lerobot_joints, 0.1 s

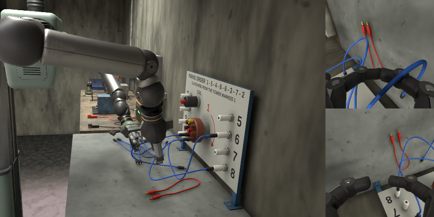R joints 93 91 -101 110 -63 12 23, 444 -427 258, 21 34 -92, -1 94 35, 24, tips 0 -22 129, 23 100 131, 0 20 130, -23 100 131. L joints 64 37 -109 106 -9 -14 48, 461 -51 120, 25 -72 -65, 5 68 -73, 0, tips 0 8 128, 23 -86 141, 0 -3 129, -23 -86 141. Torso joints 927. Base. Camera 224 -1206 602, 28 93 -23, 96 -27 6
{"right_j1.pos": 92.8, "right_j2.pos": 90.6, "right_j3.pos": -101.3, "right_j4.pos": 110.4, "right_j5.pos": -63.2, "right_j6.pos": 11.8, "right_j7.pos": 22.6, "right_grip.pos": 19, "right_thumb_x.pos": 0.0, "right_thumb_y.pos": -21.6, "right_thumb_z.pos": 128.6, "right_index_x.pos": 23.0, "right_index_y.pos": 100.3, "right_index_z.pos": 131.2, "right_middle_x.pos": 0.0, "right_middle_y.pos": 19.7, "right_middle_z.pos": 130.4, "right_ring_x.pos": -23.0, "right_ring_y.pos": 100.4, "right_ring_z.pos": 131.2, "left_j1.pos": 63.8, "left_j2.pos": 36.9, "left_j3.pos": -109.5, "left_j4.pos": 106.0, "left_j5.pos": -9.1, "left_j6.pos": -14.5, "left_j7.pos": 47.6, "left_grip.pos": 0, "left_thumb_x.pos": 0.0, "left_thumb_y.pos": 7.8, "left_thumb_z.pos": 127.7, "left_index_x.pos": 23.0, "left_index_y.pos": -86.5, "left_index_z.pos": 140.6, "left_middle_x.pos": 0.0, "left_middle_y.pos": -3.0, "left_middle_z.pos": 129.4, "left_ring_x.pos": -23.0, "left_ring_y.pos": -86.3, "left_ring_z.pos": 141.0, "t1.pos": 926.8, "forward.pos": 0.0, "left.pos": 0.0, "turn_left.pos": 0.0}

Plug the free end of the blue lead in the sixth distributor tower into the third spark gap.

{"right_j1.pos": 92.8, "right_j2.pos": 90.7, "right_j3.pos": -101.3, "right_j4.pos": 110.4, "right_j5.pos": -63.4, "right_j6.pos": 11.8, "right_j7.pos": 22.6, "right_grip.pos": 19, "right_thumb_x.pos": 0.0, "right_thumb_y.pos": -21.8, "right_thumb_z.pos": 128.5, "right_index_x.pos": 23.0, "right_index_y.pos": 102.9, "right_index_z.pos": 128.8, "right_middle_x.pos": 0.0, "right_middle_y.pos": 19.6, "right_middle_z.pos": 130.5, "right_ring_x.pos": -23.0, "right_ring_y.pos": 103.4, "right_ring_z.pos": 128.4, "left_j1.pos": 64.7, "left_j2.pos": 35.8, "left_j3.pos": -111.9, "left_j4.pos": 111.3, "left_j5.pos": -13.8, "left_j6.pos": -22.3, "left_j7.pos": 47.8, "left_grip.pos": 0, "left_thumb_x.pos": 0.0, "left_thumb_y.pos": -8.7, "left_thumb_z.pos": 114.6, "left_index_x.pos": 23.0, "left_index_y.pos": -79.5, "left_index_z.pos": 144.6, "left_middle_x.pos": 0.0, "left_middle_y.pos": 23.4, "left_middle_z.pos": 106.1, "left_ring_x.pos": -23.0, "left_ring_y.pos": -80.3, "left_ring_z.pos": 144.0, "t1.pos": 925.9, "forward.pos": -0.1, "left.pos": 0.0, "turn_left.pos": 0.0}
